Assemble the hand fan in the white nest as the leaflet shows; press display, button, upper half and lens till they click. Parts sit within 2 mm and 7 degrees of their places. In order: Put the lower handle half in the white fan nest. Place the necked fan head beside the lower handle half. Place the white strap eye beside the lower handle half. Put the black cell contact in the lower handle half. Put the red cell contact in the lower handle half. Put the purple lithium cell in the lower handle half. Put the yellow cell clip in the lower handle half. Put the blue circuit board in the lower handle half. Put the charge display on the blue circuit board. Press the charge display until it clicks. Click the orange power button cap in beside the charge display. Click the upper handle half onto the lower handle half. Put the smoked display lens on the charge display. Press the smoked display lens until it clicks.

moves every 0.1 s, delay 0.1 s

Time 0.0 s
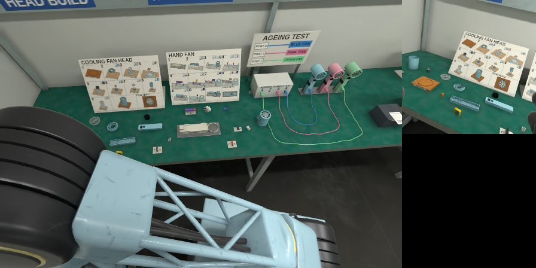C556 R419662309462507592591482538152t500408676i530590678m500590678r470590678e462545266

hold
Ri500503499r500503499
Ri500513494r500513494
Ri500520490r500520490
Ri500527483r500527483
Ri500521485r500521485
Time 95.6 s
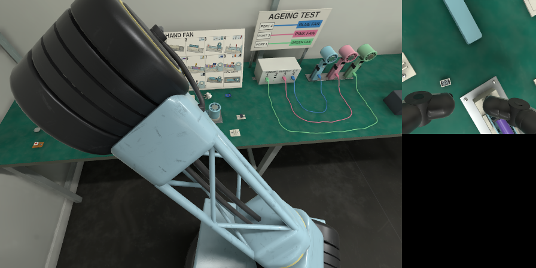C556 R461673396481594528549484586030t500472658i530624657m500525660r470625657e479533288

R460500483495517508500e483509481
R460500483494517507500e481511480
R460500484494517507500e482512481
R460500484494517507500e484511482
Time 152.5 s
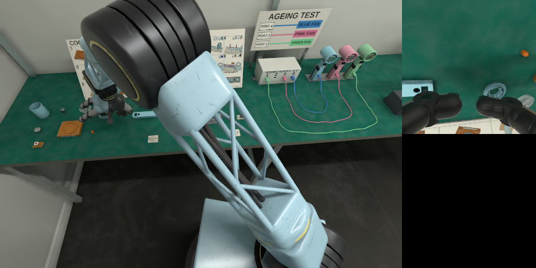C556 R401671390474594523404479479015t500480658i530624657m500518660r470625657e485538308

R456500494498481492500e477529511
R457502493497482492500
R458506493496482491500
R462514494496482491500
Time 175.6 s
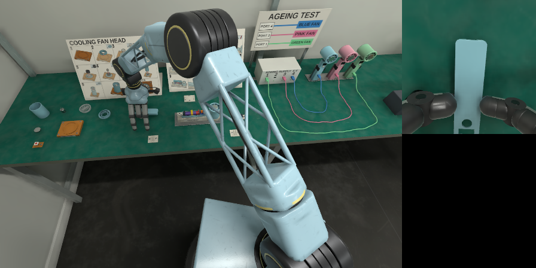C556 R429690411497600502499502400024t500474658i530600674m500522660r470601673e501558344

R503483499506518506500
R503482499506519507500
R506483499505519507500e503476479
R507483499504518507500
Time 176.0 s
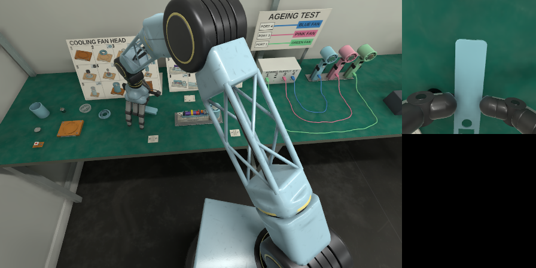C556 R430683411490599512473509404024t500474658i530600674m500522660r470600673e503548337

R508484498504518507500
R510484499503519508500
R512486498503519508500
R514487499502519508500
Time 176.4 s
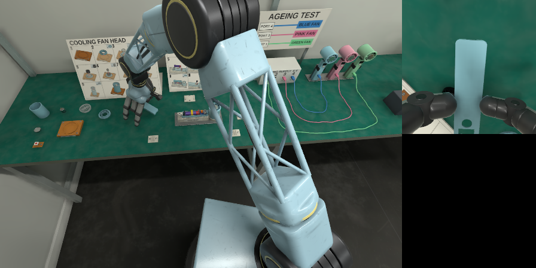C556 R434676411483596521445509417024t500474658i530600674m500522660r470600673e506538328

R514490497502518508500
R517491499501519508500
R518494498500519508500
R519495499500519507500
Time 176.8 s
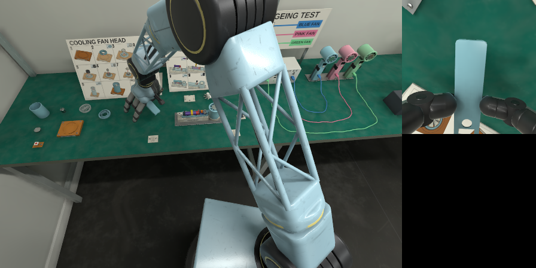C556 R439673410479594527427503432024t500474658i530600674m500522660r470600673e508533323

R519497498498519506500
R518497499497519506500
R519499499496519505500
R520501499496520505500
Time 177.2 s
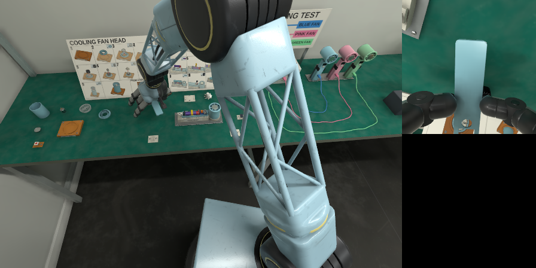C556 R446672410479593530411494454024t500474658i530600674m500522660r470600673e510529319

R518500498496520505500e499495492
R519499499496520505500e500496492
R519499499496519505500e501496493
R519500499496519505500e502496495
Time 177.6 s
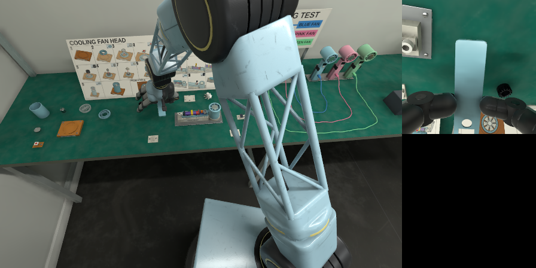C556 R454672409480593531403486481024t500474658i530600674m500522660r470600673e510527317

R519500499496519505500e501496495
R519500499496520505500e501496495
R519500499496520506500e501496495
R520500498496520506500
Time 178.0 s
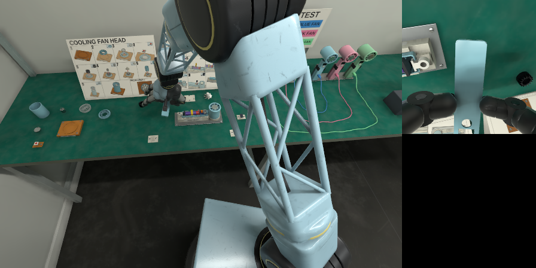C556 R462672409482593531403478509024t500474658i530600674m500522660r470600673e511525315

R520500499496519505500
R519500499496519505500
R519500499495519504500
R519500499494520503500
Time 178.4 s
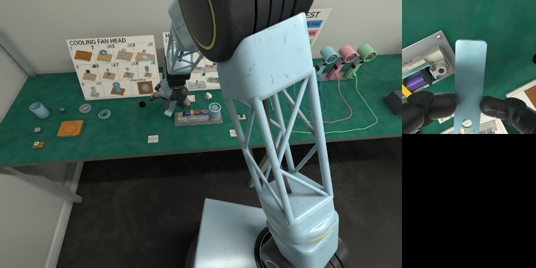C556 R470672408483594530411472537024t500474658i530600674m500522660r470600673e512524313

R518499500494520502500
R517499500493519502500
R518500499493519502500
R519500499493519501500
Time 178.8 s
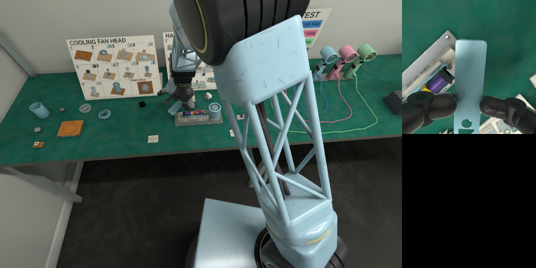C556 R477672408487596526426473562024t500474658i530600674m500522660r470601673e510524312

R518501499493520501500
R518501500493520500500
R518503500493520500500e488507501
R517504500493519500500e488508502
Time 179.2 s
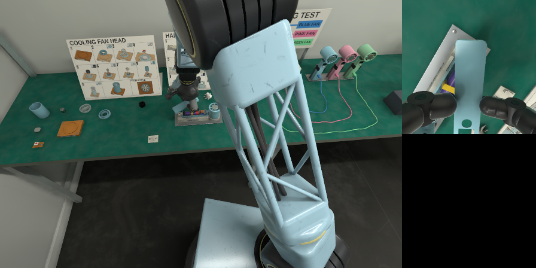C556 R484673408492598520447479582024t500474658i530600674m500522660r470601673e508525311

R517506500493519500500e488509504
R516507500494519499500
R513509500494518499500
R510510500495516499500
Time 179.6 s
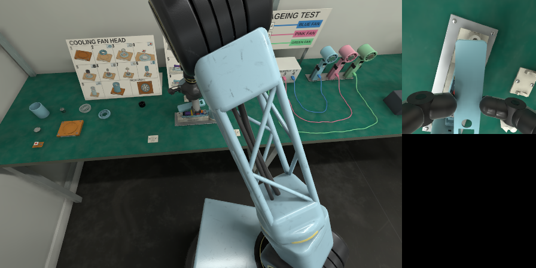C556 R491675408496599512471487595024t500474658i530600674m500522660r470601673e503528313

R507511500496514499500
R503509500497511499500
R501509499498507499500
R501509500499504500500
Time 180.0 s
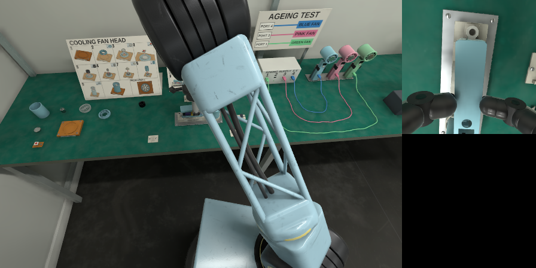C556 R494679408499600507489493599024t500474658i530600674m500522660r470601673e499533316

R501508500
R501505500
R500502500
hold
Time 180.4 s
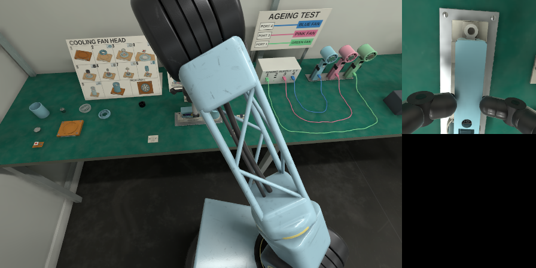C556 R494682408499600507491493599024t500474658i530600674m500522660r470601673e498534317

hold
R500503499503500501500
R501505498505500502500
R501506498505500501500
R501505499503500501500
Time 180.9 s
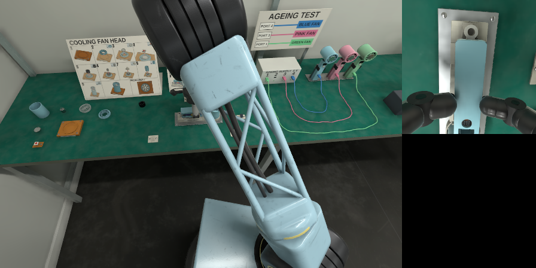C556 R494683407498599510491490599024t500474658i530600674m500522660r470601673e499534317

R500504499502500500500
R501501500
R501500501
hold
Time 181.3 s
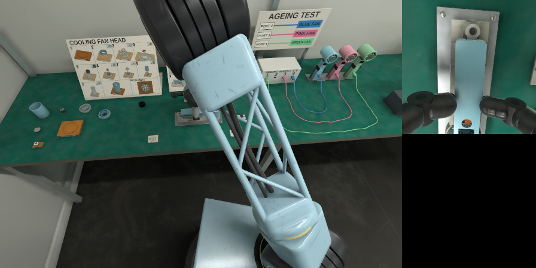C556 R494684407498599513491487599024t500474658i530600674m500522660r470601673e499533317

R501501502498500500500
R500500501496500500500
R500501502493500500500
R501501501491500499500
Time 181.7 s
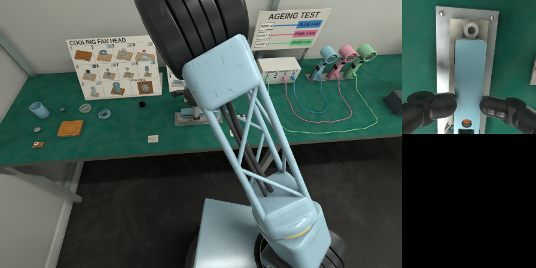C556 R494685408498599511491489599024t500474658i530600674m500522660r470601673e499534318

R501501502492500499500
R500501501494500499500
hold
hold
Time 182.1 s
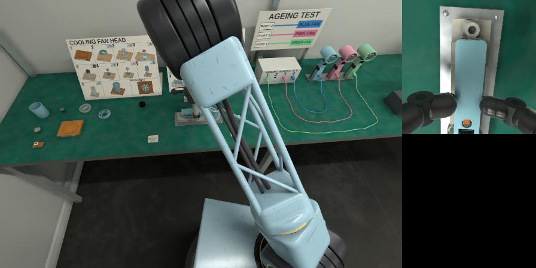C556 R494685408499600501491499600024t500474658i530600674m500522660r470601673e498538322

hold
hold
R500500500499500501500
hold
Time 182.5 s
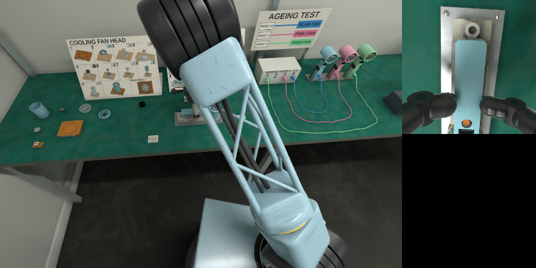C556 R494685408499600500491500600024t500474658i530600674m500522660r470601673e498538322

R501500500499501501500
hold
R501500500500500502500
R500501500t500504498m500496499r500499501
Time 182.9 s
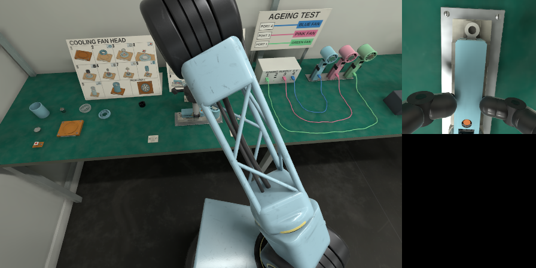C556 R494685408498600498492501600024t500474658i530600674m500522660r470601673e498538323

R501501500500500502500
R500501500500500502500
R500500500e500501501
hold
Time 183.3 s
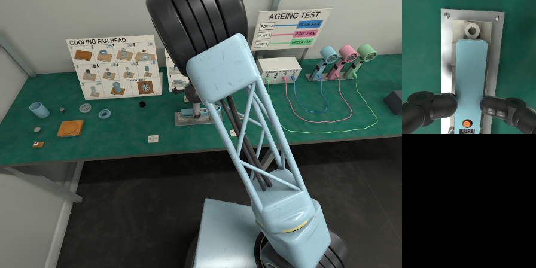C556 R494686408495600498492501600024t500475658i530600674m500522661r470600674e500538324

R499500500500500499500m500495498
R500501500
R499502500500500498500
R499502499500500497500
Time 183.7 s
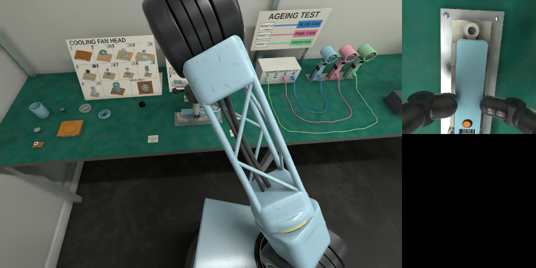C556 R494686408496600498492501600024t500475658i530600674m500522661r470600674e499538324

hold
hold
R501501500
hold
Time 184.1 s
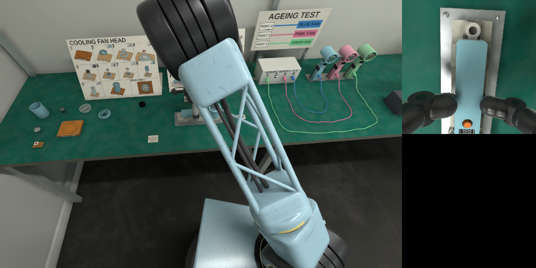C556 R494686408498600499492501600024t500475658i530600674m500522660r470600674e497539323

hold
hold
R500504500t500507497i500503498m500489496r500503498
R500508500t500512494m500482491
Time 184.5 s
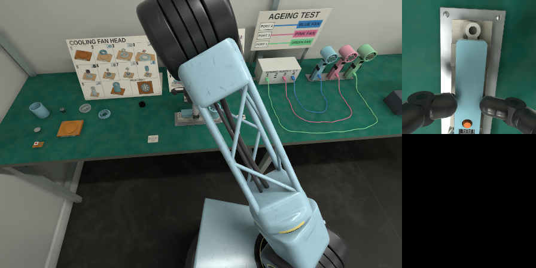C556 R494686408498600499492501600024t500475658i530600674m500522660r470600674e497539323

R500510500t500516492i500499500m500477489r500501500
R500512500i500496502m500477489r500496502
R500513500t500515493i500495503m500476488r500494503
R500513500i500495502
